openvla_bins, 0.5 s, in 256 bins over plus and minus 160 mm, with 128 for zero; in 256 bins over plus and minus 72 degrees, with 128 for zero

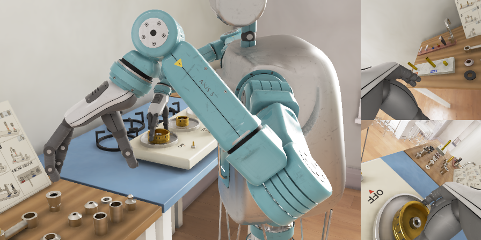R -76 45 1553, 2 95 32, -47 29 -83, 61, tips 15 -5 124, 15 98 125, 6 43 74. L -132 70 680, 2 94 33, 97 -9 23, 96, tips 15 12 123, 21 -106 124, 4 -106 125. Base. Camera 628, -2 -95 -33

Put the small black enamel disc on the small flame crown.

114 108 122 128 134 130 161 128 128 128 128 128 128 128 128 128 128 128 128 128 128 128 255 128 128 128 128 128 128 128 128 128 128 128 128
